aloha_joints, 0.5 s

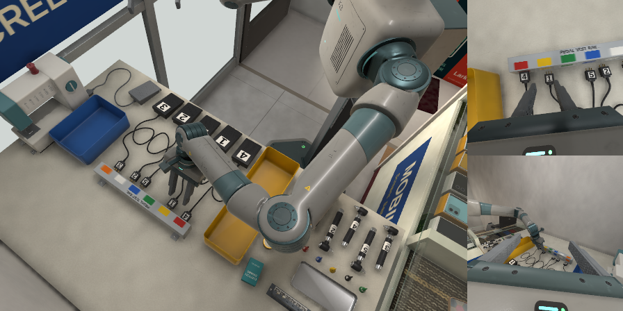R joints 50 32 -15 88 -64 82 -41, 659 -153 400, 3 99 -13, 99 -4 -14, 128. L joints 76 45 -95 105 57 -86 -66, 632 312 52, 23 27 -94, 76 -65 0, 47. Torso joints 798. Camera 553 672 966, -11 -47 -87, -99 11 6
[1.329, 0.783, -1.660, 1.835, 0.997, -1.506, -1.151, 0.37, 0.881, 0.555, -0.262, 1.529, -1.113, 1.439, -0.709, 1.00, 0.798]

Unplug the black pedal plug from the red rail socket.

[1.301, 0.915, -1.677, 1.864, 0.982, -1.425, -1.223, 0.37, 0.882, 0.555, -0.263, 1.526, -1.113, 1.441, -0.711, 1.00, 0.798]
